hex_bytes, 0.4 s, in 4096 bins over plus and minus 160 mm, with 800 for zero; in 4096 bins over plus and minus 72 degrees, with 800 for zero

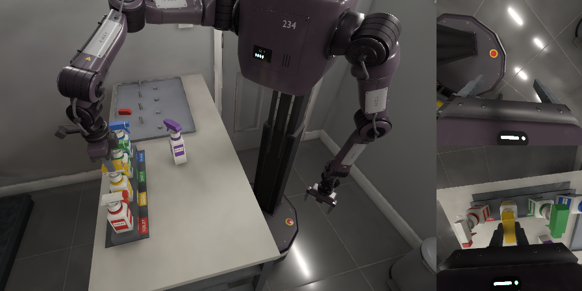R -338 563 504, 1 100 1, -22 0 98, 23. L 500 1057 672, 1 100 1, 80 0 -61, 110. Base. Camera 1625, 0 69 72, 100 0 0

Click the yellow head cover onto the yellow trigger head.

8058008A9800800800FFF800800800800800800000800800800
